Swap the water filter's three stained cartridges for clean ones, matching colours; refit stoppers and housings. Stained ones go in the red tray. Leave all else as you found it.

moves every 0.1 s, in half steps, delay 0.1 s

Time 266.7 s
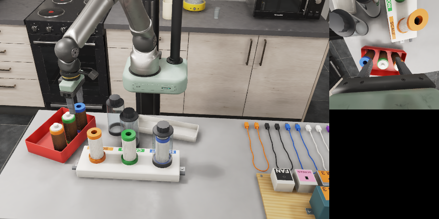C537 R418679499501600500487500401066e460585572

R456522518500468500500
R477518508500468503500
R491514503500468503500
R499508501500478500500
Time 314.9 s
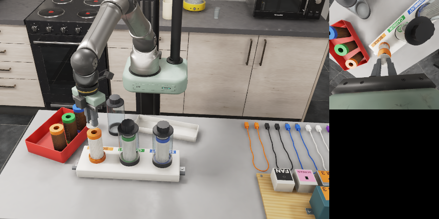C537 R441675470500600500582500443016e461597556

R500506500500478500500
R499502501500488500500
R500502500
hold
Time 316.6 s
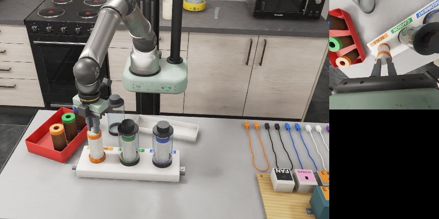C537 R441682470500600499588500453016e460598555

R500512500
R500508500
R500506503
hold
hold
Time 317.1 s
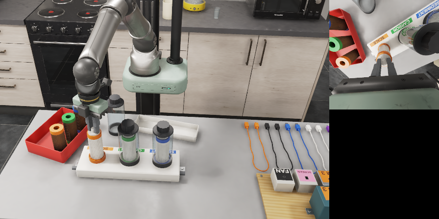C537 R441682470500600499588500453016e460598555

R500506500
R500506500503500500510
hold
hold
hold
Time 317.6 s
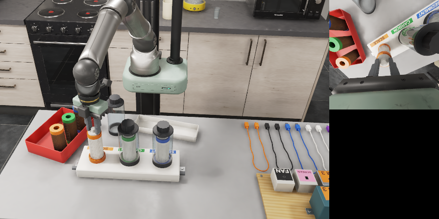C537 R441683470500600500588500453026e460598555

R500500500500496500500
R500490500500484500500
R500476500500472500500
R500466503500466500500
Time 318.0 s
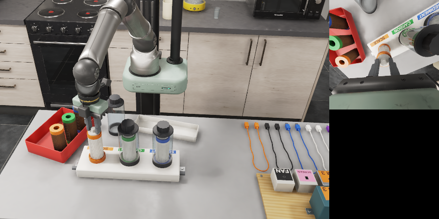C537 R441681470500600500592500461026e460598555

R501462504500464500500
R504466518500464500500
R508474537500464500500
R514480557500464500500
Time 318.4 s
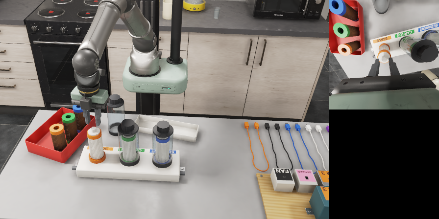C537 R441674472500600500599500484026e459595558

R518484569500464500500
R518490575500464500500
R517494576501466499500
R518498575501466499500
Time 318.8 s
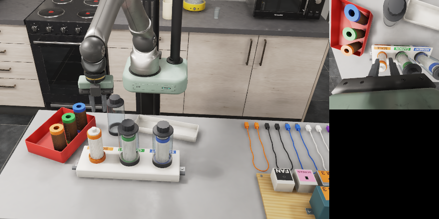C537 R445671487500600500599500512026e460585572

R519498576500464500500
R521500578500464500500
R518502575501466499500
R518506569501466499500
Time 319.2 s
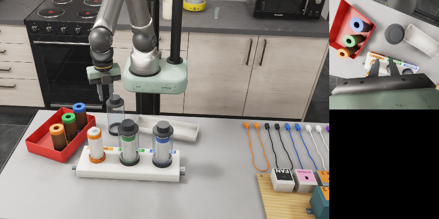C537 R448670504500600499592500539026e464577586

R517510565500464500500
R512514552501464501500
R508516537501466501500
R506516520501466499500
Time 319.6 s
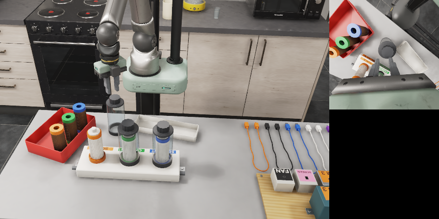C537 R452673519500600500576500565026e468572599

R501512510501464499500
R500510503500464500500
R501508501500466500500
R500504500500476500500
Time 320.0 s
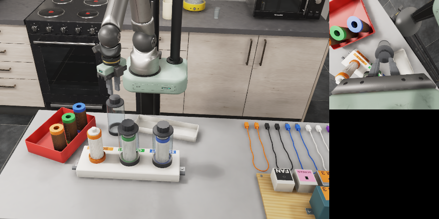C537 R452676521500600500555500583026e467573599

R499502499500486500500
hold
hold
R500500500500500500530
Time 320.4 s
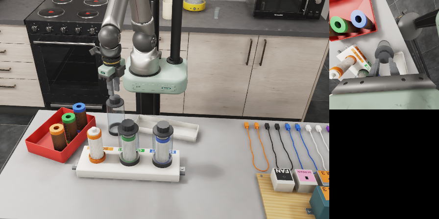C537 R452676521500600500547500588026e467573598

hold
hold
hold
R500502500
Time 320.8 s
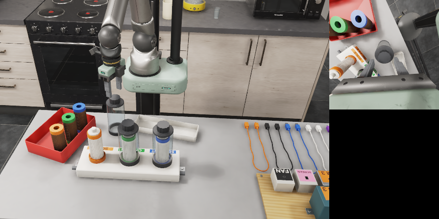C537 R452676521500600500547500588056e467573598

R500512500
R500524500
R499534501
R499536501
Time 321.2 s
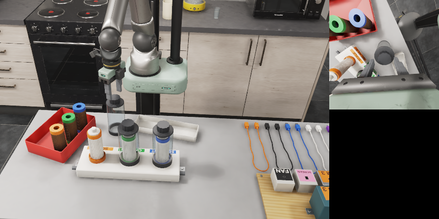C537 R452680521500600500547500588056e466573597

R500528500
R500520500
R500510500
hold
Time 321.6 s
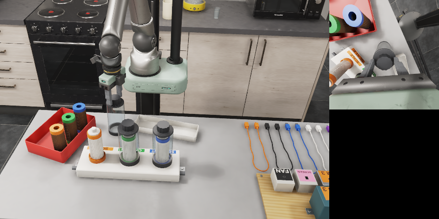C537 R452685521500600500547500588056e465574594

hold
R500500500500500500460
R500500500500500500460
R500500500500500500460
R500500500500500500490
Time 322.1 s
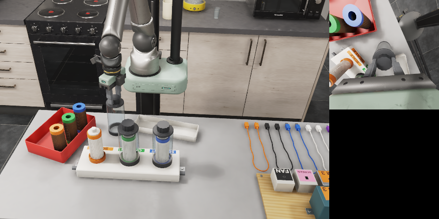C537 R452685521500600500547500588042e465574594

R500496500500498500490
R500482500500484500490
R499462499500470500500
R497436494500466500500
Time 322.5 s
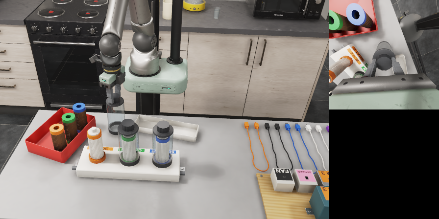C537 R452683521500600500539500592042e465574595

R496416487500466500500
R494410477500464500500
R493410467500464500500
R489414455500466500500
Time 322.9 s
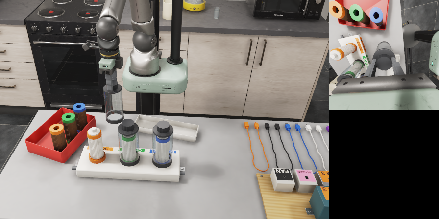C537 R451662516500600501509499600042e467572600

R488420445499464499500
R485428433499464499500
R482434428499466501500
R481444424499466501500
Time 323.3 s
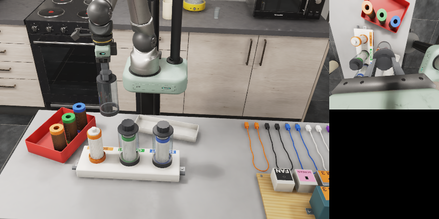C537 R448645502500600500482500598042e463575591

R481450418500464500500
R479456414500464500500
R479464411499466499500
R479482414497466500500
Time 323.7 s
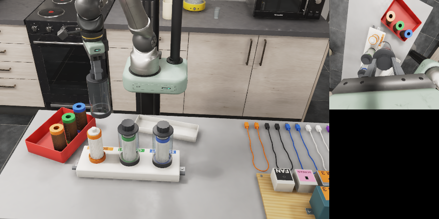C537 R444636486500600501458499591042e457582577

R481506421499464501500
R488538442499464501500
R493568467499466499500
R496584487499466499500
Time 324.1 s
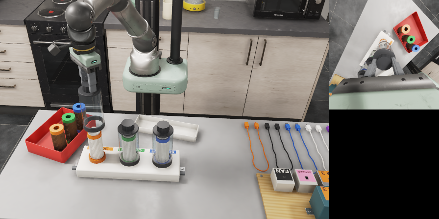C537 R441641471500600500435500576042e453596560

R499594496500464500500e477504508
R500590500499464501500
R500580503500466500500
R501560501500466500500
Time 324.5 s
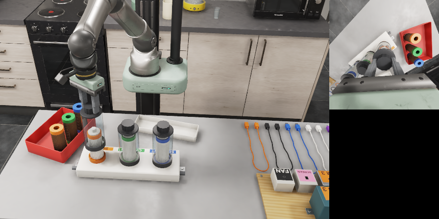C537 R441663470500600500415500553042e448598560

R500542500500464500500
R499524501500464500500
R500512500500468500500
R501506501500476500500
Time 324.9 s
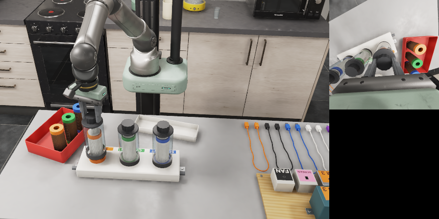C537 R441670470500600500404500528042e446599559

R500504500500486500500
R500500500500494500500
hold
hold
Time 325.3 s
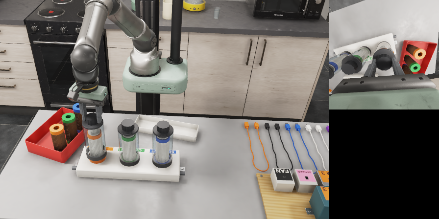C537 R441670470500600500402500521042e445599559

hold
R500506500500498500500
R500512500500494500500
R500512500
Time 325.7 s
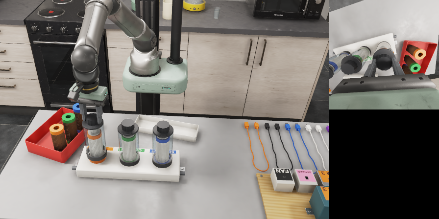C537 R441672470500600500402500519042e445600559

R500510500500498500500
R501506501
hold
hold
R501500501500528500500
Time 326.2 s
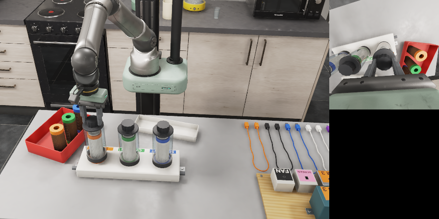C537 R441673470500600500402500518042e445600559

R501500501500560500500
R501500501500584500500
R501500501500600500500
R501500501500608500500
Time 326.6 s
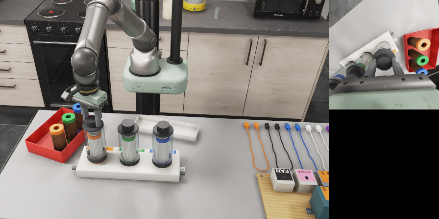C537 R441673470500600500417500555042e447599559

R500500500500610500500
R500500500500608500500
R500500500500608500500
R500500500500608500500
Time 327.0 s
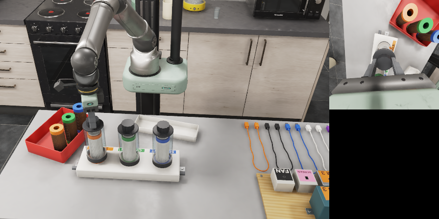C537 R441673470500600500495500600042e453597558

R500500500500608500500
R500500500500608500500
R500500500500608500500
R500500500500608500500
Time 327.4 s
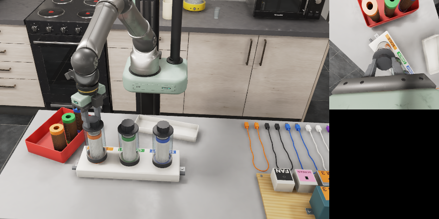C537 R441673470500600500571500571042e458597557

R500500500500608500500
R500500500500606500500
R499500499500606500500
R499500499500608500500
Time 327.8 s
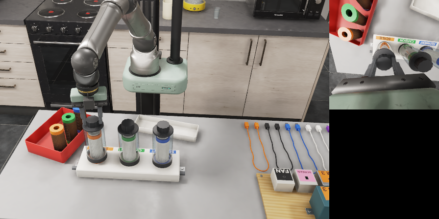C537 R441674470500600500600500506042e462597556

R499498499500608500500
R499498499500608500500
R499498499500608500500
R499498499500608500500
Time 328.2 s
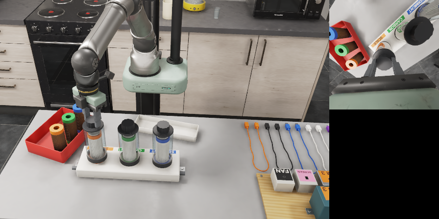C537 R441674470500600500571500430042e467597555

R499498499500608500500
R497498500500608500500
R497498500500608500500
R497498500500608500500
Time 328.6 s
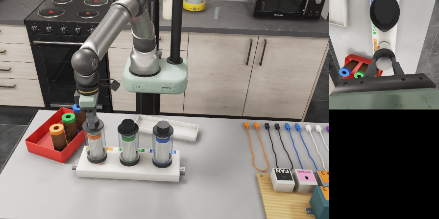C537 R441674470500600500486500401042e473598553

R497498500500608500500
R497498500500608500500
R497498500500606500500
R497498500500608500500
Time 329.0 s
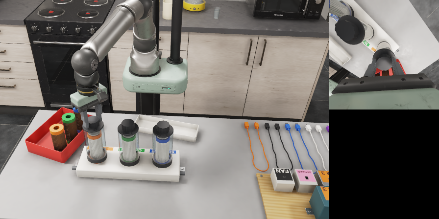C537 R441674470500600500417500444042e478600551

R497498500500606500500
R497498500500596500500
R497496500500580500500
R497496500500548500500
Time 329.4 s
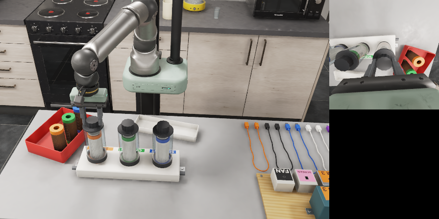C537 R441674470500600500401500517042e482602549

hold
hold
hold
R497498500500500500513
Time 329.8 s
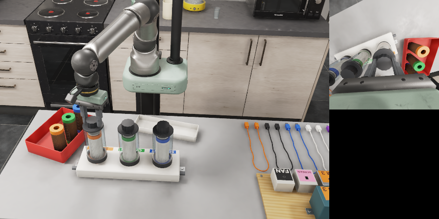C537 R441674470500600500405500531042e482602549

hold
hold
R501500501
R501500501500484500500
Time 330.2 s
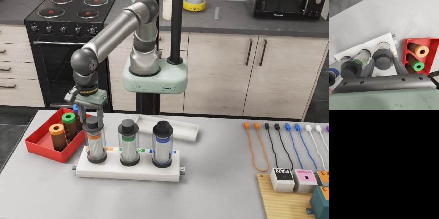C537 R440674470500600500405500531055e482602549

R501500501500456500500
R500500500500428500500
R500502500500406500500
R500502500500396500500
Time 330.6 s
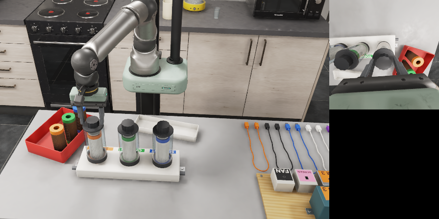C537 R441674470500600500402500480055e479601551

R500500500500394500500
R500500500500392500500
R500500500500392500500
R500500500501392499500
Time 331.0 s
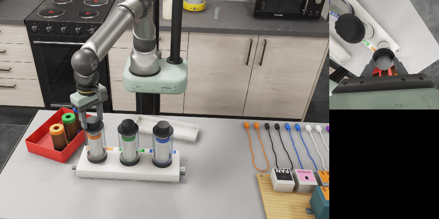C537 R441674470500600500449500414055e474599553

R500500500501392499500
R500500500500394500500
R500500500500394500500
R500500500500392500500
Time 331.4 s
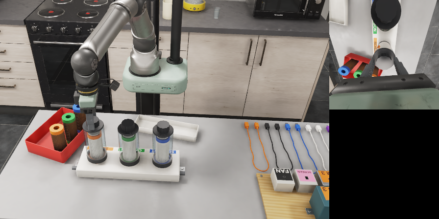C537 R441674470500600500519500402055e470598554

R500500500500392500500
R500500500500392500500
R500500500500392500500
R500500500500392500500
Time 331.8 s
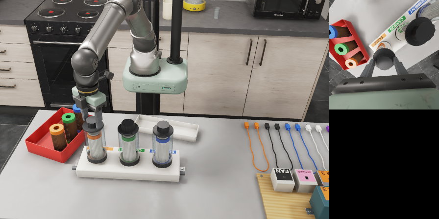C537 R441674470500600500590500457055e464597555

R500500500500392500500
R500502500501394499500
R500502500501392499500
R500500500500392500500
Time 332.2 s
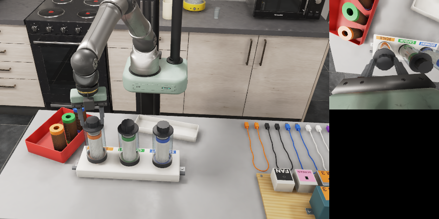C537 R441674470500600500592500538055e459597556

R500500500500392500500
R500500500500392500500
R500500500500394500500
R500500500499394499500
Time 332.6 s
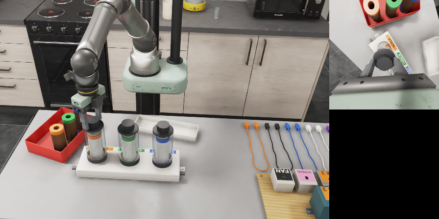C537 R441674470500600500534500594055e454597557

R500500500499392499500
R500500500500392500500
R500500500500392500500
R500502500500392500500
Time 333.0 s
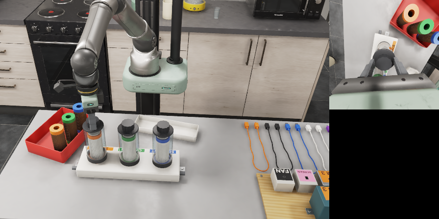C537 R441674470500600500453500588055e449598558

R500502500500392500500
R500500500500398500500
R500500500500410500500
R500500500500436500500
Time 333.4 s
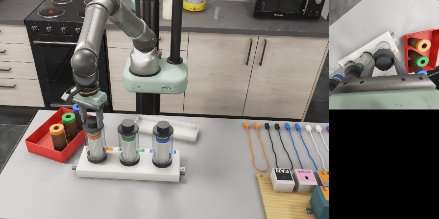C537 R441674470500600500407500538055e445600559

R500500500500472500500
hold
R500500500500500500500
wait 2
R500500500500500500460
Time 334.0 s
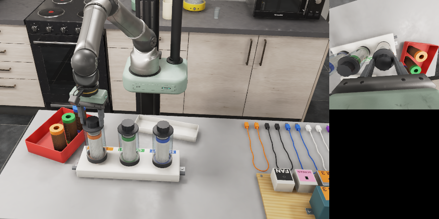C537 R441674470500600500402500518055e444600559

R500500500500500500460
R499500501500500500460
hold
R499500501500516500500
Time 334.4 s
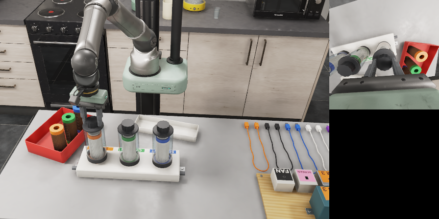C537 R441674470500600500402500517041e444600559

R499500501500544500500
R499500501500572500500
R499500501500594500500
R499500501500604500500
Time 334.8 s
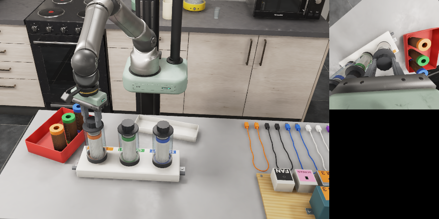C537 R441674470500600500423500563041e447599559

R499500501500608500500
R500500500500610500500
R500500500500608500500
R500500500500608500500
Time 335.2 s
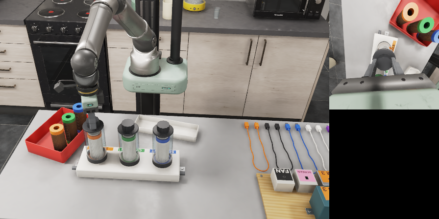C537 R441674470500600500495500600041e452598558

R500500500500608500500
R499500499500608500500
R499500499500608500500
R499500499500608500500
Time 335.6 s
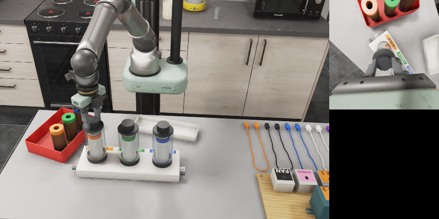C537 R441674470500600500571500571041e457597557

R499500499500608500500
R499500499500608500500
R499500499500608500500
R499500499500606500500
